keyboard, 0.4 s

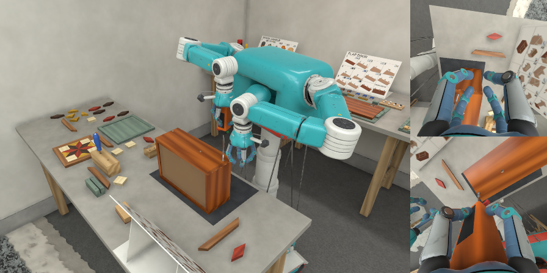R 63 540 986, 0 100 0, 56 0 83, 35, tips 0 -23 122, 24 0 122, 0 25 123, -24 0 122. L 115 617 837, -1 100 -1, 8 0 -100, 30, tips 0 22 123, 21 0 123, 0 -21 123, -21 0 123. Base. Camera 967, -1 52 85, 100 2 0

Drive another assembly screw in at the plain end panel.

R> f9 x15 L> x1
